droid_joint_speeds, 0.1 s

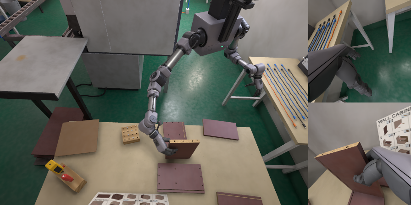R joints 20 56 53 114 -57 -5, 543 -587 953, 36 79 -50, 91 -41 0, 19, tips 15 29 124, 22 62 125, 5 62 125, -12 63 122, -31 63 109. L joints -20 24 125 14 -80 21, 338 354 827, -21 -3 -98, -97 -13 21, 96, tips 15 12 123, 26 -104 125, 5 -106 125, -16 -106 122, -40 -102 103. Torso joints 473. Base. Camera 796 -880 1855, -54 29 -79, 43 90 3

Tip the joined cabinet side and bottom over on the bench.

[-0.01, 0.00, 0.01, 0.01, 0.01, 0.00, 0.86, 0.000, 0.012, 0.000, -0.001, 0.028, 0.001, 0.000, 0.038, -0.008, 0.001, -0.015, 0.001, 0.003, -0.016, 0.000, -0.01, 0.01, 0.00, 0.00, 0.00, 0.01, 0.00, 0.000, 0.000, 0.000, 0.000, 0.000, 0.000, 0.000, 0.000, 0.000, 0.000, 0.000, 0.000, 0.000, 0.000, 0.000, 0.000, 0.000, 0.000, 0.00]
